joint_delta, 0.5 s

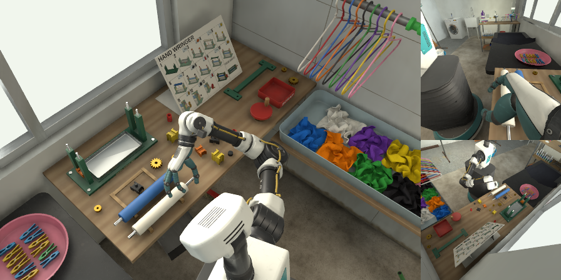R joints 35 68 113 130 -101 -7, 357 -278 134, -55 27 -79, 44 90 0, 65, tips 15 18 124, 21 75 125, 5 121 121, -15 120 115, -34 112 97. Torso joints 194. Base. Camera -20 308 1255, 28 -56 -78, -89 -45 0

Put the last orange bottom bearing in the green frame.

R499500497500499498508t500500500i500500500m500518491r498516489l497508492 B537404501
